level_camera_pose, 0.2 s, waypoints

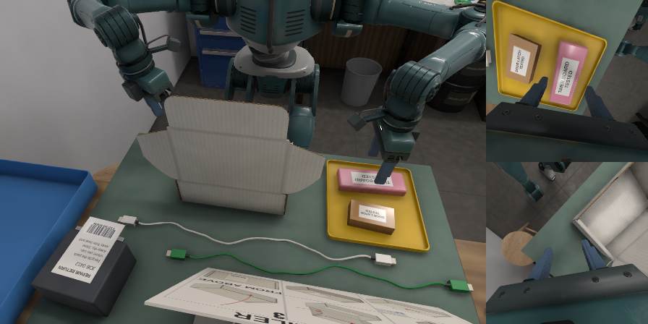R -183 445 555, 22 98 5, 74 -13 -66, 55. L 292 512 456, 0 100 -1, 11 1 99, 72. Base. Camera 585, -1 74 67, 100 1 0
R454611389522598505574487434055 L573628364500600499511501599072 B500500500

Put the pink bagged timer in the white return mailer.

R449611386527596504562486423046
